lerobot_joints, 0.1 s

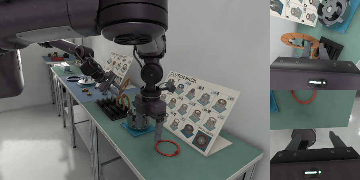R joints 104 50 -116 103 -74 5 -41, 476 -252 162, 0 0 -100, 4 -100 0, 88. L joints 76 49 -95 114 -42 -50 50, 561 123 168, 72 -8 -69, -69 -16 -70, 25. Torso joints 862. Base. Camera 141 -664 495, 52 78 -33, 84 -54 3
{"right_j1.pos": 104.3, "right_j2.pos": 50.1, "right_j3.pos": -115.9, "right_j4.pos": 102.7, "right_j5.pos": -73.6, "right_j6.pos": 5.5, "right_j7.pos": -40.9, "right_grip.pos": 80, "left_j1.pos": 75.6, "left_j2.pos": 49.0, "left_j3.pos": -95.0, "left_j4.pos": 114.4, "left_j5.pos": -41.9, "left_j6.pos": -50.5, "left_j7.pos": 49.9, "left_grip.pos": 22, "t1.pos": 862.3, "forward.pos": 0.0, "left.pos": 0.0, "turn_left.pos": 0.0}

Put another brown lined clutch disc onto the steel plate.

{"right_j1.pos": 104.4, "right_j2.pos": 50.2, "right_j3.pos": -115.8, "right_j4.pos": 102.8, "right_j5.pos": -73.6, "right_j6.pos": 5.5, "right_j7.pos": -40.9, "right_grip.pos": 80, "left_j1.pos": 81.8, "left_j2.pos": 41.9, "left_j3.pos": -99.6, "left_j4.pos": 109.6, "left_j5.pos": -47.3, "left_j6.pos": -47.2, "left_j7.pos": 33.4, "left_grip.pos": 0, "t1.pos": 861.8, "forward.pos": 0.1, "left.pos": 0.0, "turn_left.pos": 0.0}
